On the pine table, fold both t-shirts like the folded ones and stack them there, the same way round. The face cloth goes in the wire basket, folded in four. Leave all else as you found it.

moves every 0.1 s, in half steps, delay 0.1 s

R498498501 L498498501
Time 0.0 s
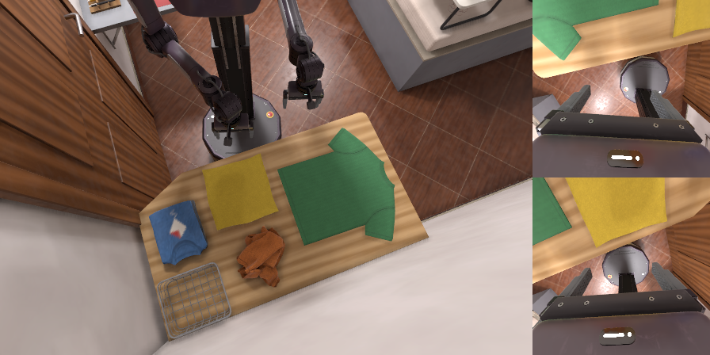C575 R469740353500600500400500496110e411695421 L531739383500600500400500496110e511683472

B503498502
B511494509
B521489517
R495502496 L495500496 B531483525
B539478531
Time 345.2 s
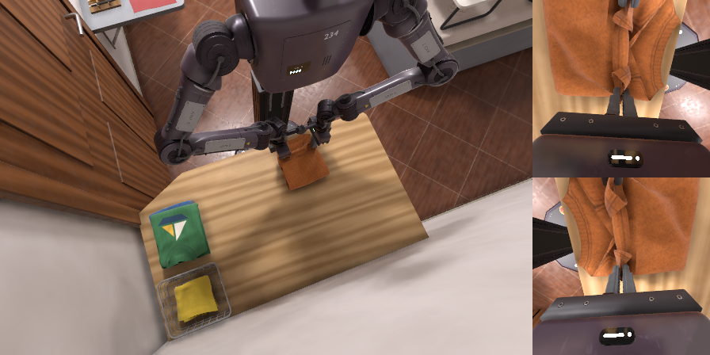C575 R516779348519598489534483407005e430688324 L548779359493598479467517593005e630685387

hold
R499498503
hold
hold
R499502506 L499500506
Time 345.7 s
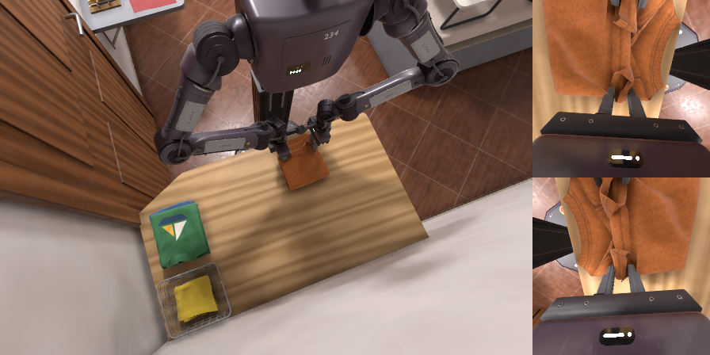C575 R516779348519598489534483407024e430688324 L548779359493598479467517593024e630685387

R496504512 L495502511
R493504519506500501500 L492504517507500503500
R491504526515500504500 L491506526513498506500
R488504529513500506500 L491506530513498506500
R489504531 L489502531
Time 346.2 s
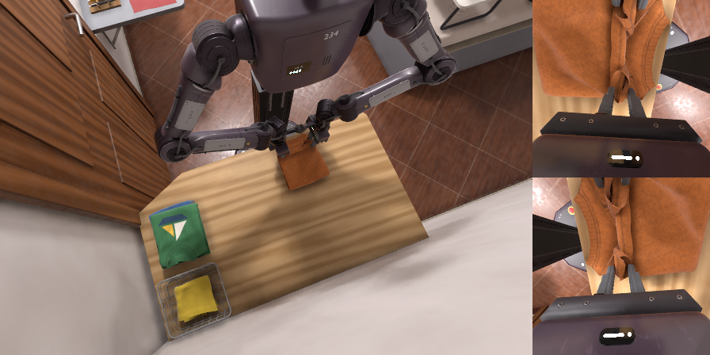C575 R515780352517599495534490406024e430690326 L546780364490598486466510593024e630686389

R489500531507500503500 L489498531507500503500
R488492529515500504500 L489494531515500504500
R491472523515500504500 L491474523515500504500
R492450517 L492450517
R495458511 L498456511
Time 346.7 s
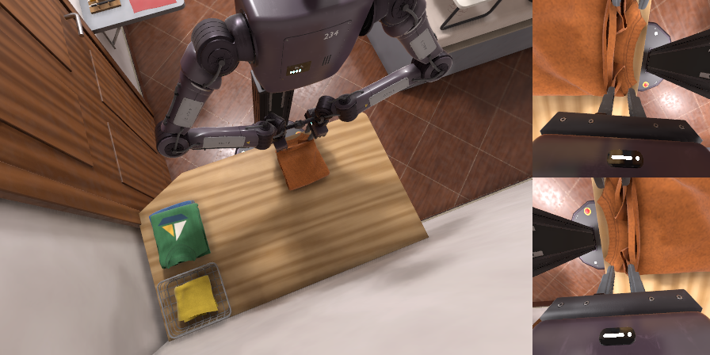C575 R512776359513599505534500406024e428691331 L544776371487599495466500594024e628688393

R499482506 L499480506
hold
R500500500
R498500501
hold
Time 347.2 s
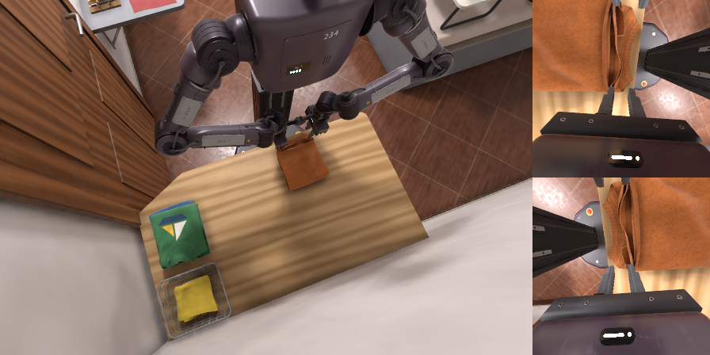C575 R512772360513599505534500406024e428692332 L544772371487599495466500594024e629688394

hold
hold
hold
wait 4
R503500491500500500492 L503500491500500500492
R509502477503500501500 L506500477501500502500
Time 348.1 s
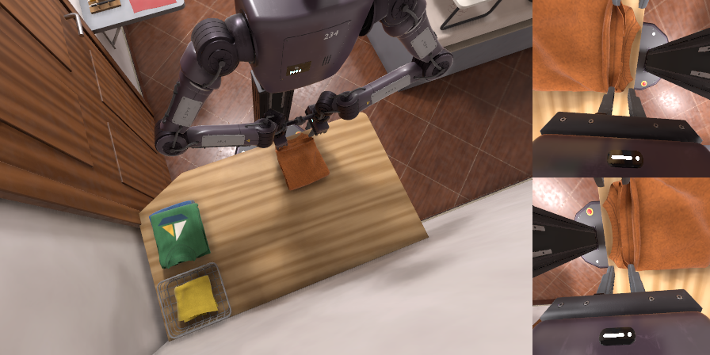C575 R512772360513599505534500406024e428692332 L544772371487599496466500594024e629688394

R516504466504500502500 L512504463504500502500
R518506459504500502500 L514508457506500501500
R517510460504500502500 L514510460506500501497
R514512467506500501496 L511512466506500501500
R509516477506500501500 L507514474504500502500
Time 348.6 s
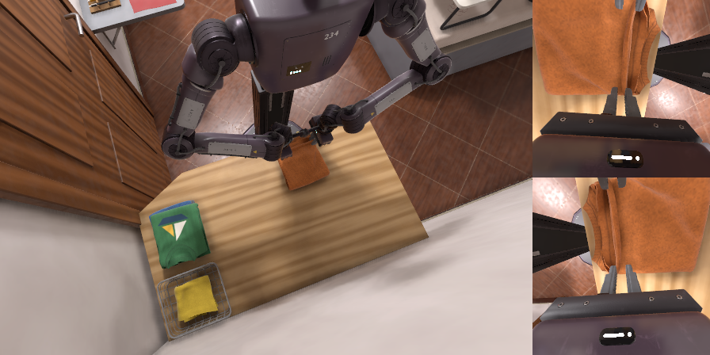C575 R516774350512599509534504406013e432694330 L547774361485599500466495594013e627689391

R506518484504502502500 L505518482504500502500
R505526489 L504526488
R503534491500500500500 L503534491e495502489
R501532494 L502532496
R499524498 L502524499
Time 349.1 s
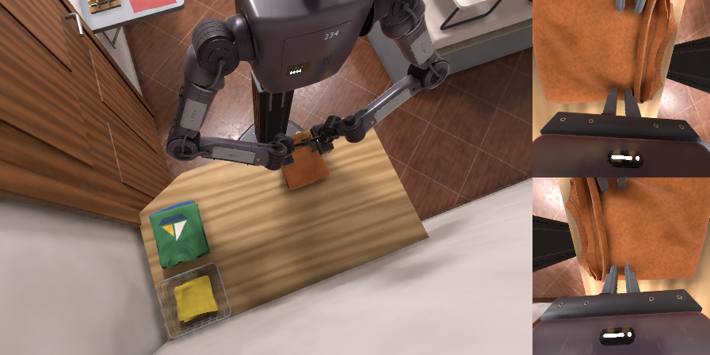C575 R518781345510599511533507406013e436695329 L549782356484599502466493594013e626690387

R498514501 L499514503
hold
hold
hold
hold
R497500509500500500519 L498500511500500500519
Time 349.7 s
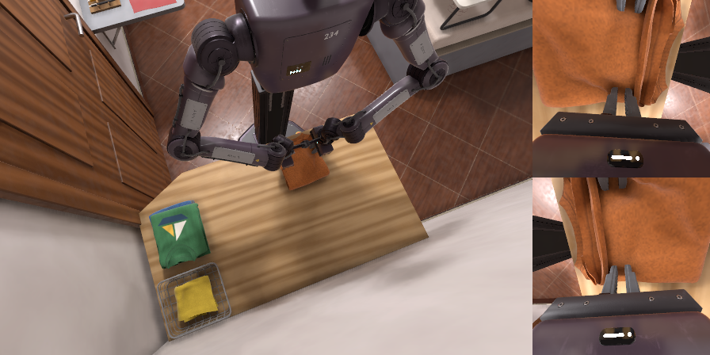C575 R518784345511599511534507406013e436696330 L549784356484599502466493594013e625690387

R495498518 L493500519
R496498515
R497500507
hold
hold
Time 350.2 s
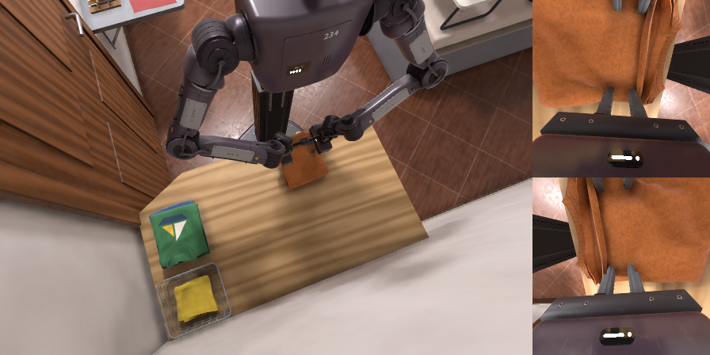C575 R517784348511599511534507406030e435696330 L548784358484599502466493594032e625690388

hold
hold
hold
R497500509500500500519 L497500509499500498520
R494498516 L495500518
R494498513
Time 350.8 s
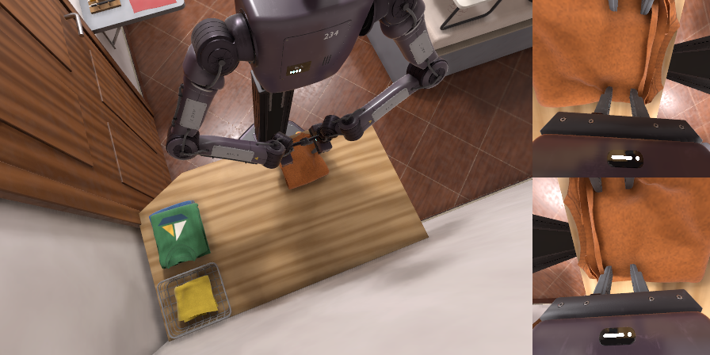C575 R517784348511599511534507406032e435696331 L548784359484599501466493594032e625691388

L498500508
R499500503
hold
hold
hold
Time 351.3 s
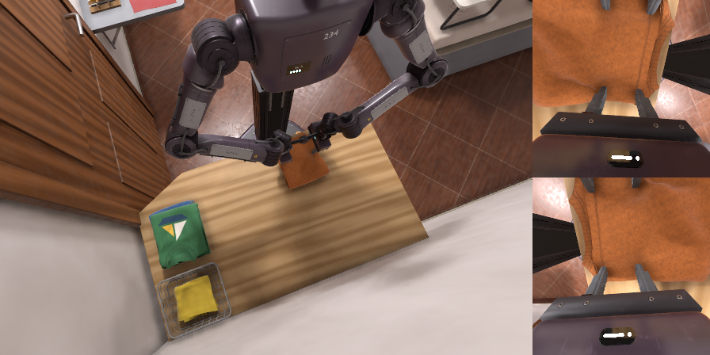C575 R517783349511599511534507406050e434695331 L547783360485599501466493594051e625691389

hold
R497500509500500500520 L498500511500500500519
R495500518 L495500518
R496500515
hold
